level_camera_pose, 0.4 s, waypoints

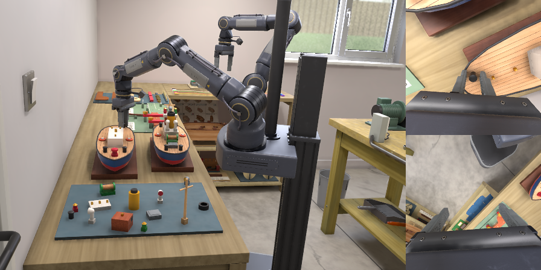R 116 239 2001, 0 100 -1, -57 -1 -82, 110. L -318 462 1658, 0 100 0, -33 0 -94, 28. Base. Camera 563, 2 28 96, 100 -6 0
R529560750500600499443499418110 L421616664500600500467500406028 B500500500

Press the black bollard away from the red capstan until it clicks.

R529560750500600500444500417110 L420611665500600500468500405028
